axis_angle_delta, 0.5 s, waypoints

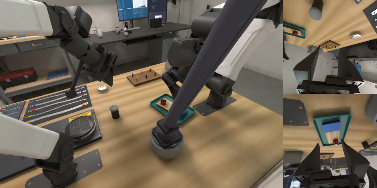R 95 -138 74, 40 14 -91, -31 95 1, 67. L 264 106 139, 32 -53 -79, 88 47 4, 59. Camera -192 159 385, 74 -33 -59, -45 -89 -6

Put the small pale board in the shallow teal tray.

right position: 3.9 -3.3 4.1; rotation: 0.20 0.16 0.97 8.5
left position: 0.0 0.0 0.0; rotation: 0.72 -0.61 0.33 0.1
